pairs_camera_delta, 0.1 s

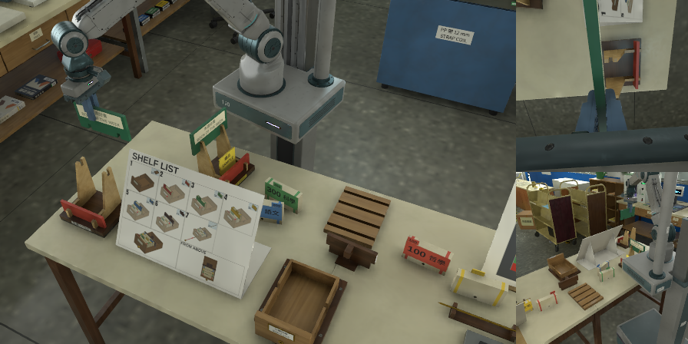R -445 -157 1344, 3 73 69, -44 63 -64, 8. Base. Camera 1930, -2 -72 -69

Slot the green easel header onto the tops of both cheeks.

position x=-47 y=+18 z=+25 rotation rx=-0.1 ry=-0.2 rz=+0.2 grip=-8 | base forward=+0 left=+0 turn_left=+0.0
